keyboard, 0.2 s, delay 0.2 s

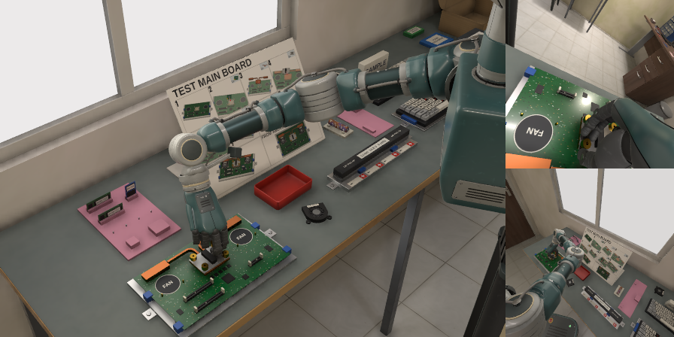R -88 951 923, -4 100 7, 42 8 -91, 17, tips 15 31 125, 24 62 125, 6 63 126, -10 40 66, -21 39 59. Base. Camera 1802, 0 63 78, 100 0 0

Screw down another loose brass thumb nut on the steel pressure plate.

> a1 e3 x10 thumb 0 6 0 index 0 -5 0 middle 0 -6 1
